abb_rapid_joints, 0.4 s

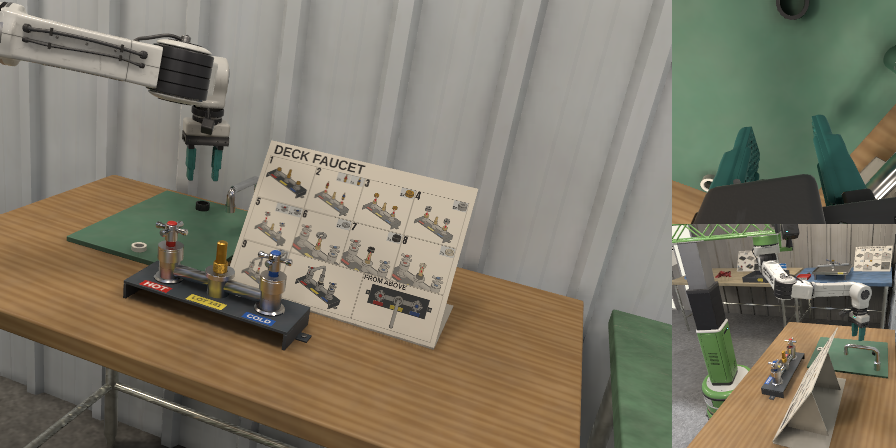R joints 77 84 -100 98 83 -82 -3, 789 -318 133, -1 1 -100, 43 -90 -1, 45. Torso joints 508. Base. Camera -639 -658 606, 94 2 -35, 7 -99 14
MoveAbsJ [76.6,83.7,-99.6,97.9,82.8,-81.6,-3.0], vmax, fine, tool0;
g_MoveTo 44.9;
Set_torso [507.9];
Set_base [0.0,0.0,0.0];

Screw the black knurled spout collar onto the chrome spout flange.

MoveAbsJ [61.2,79.9,-101.0,76.6,82.5,-77.2,-24.8], vmax, fine, tool0;
Set_base [0.3,0.2,0.0];
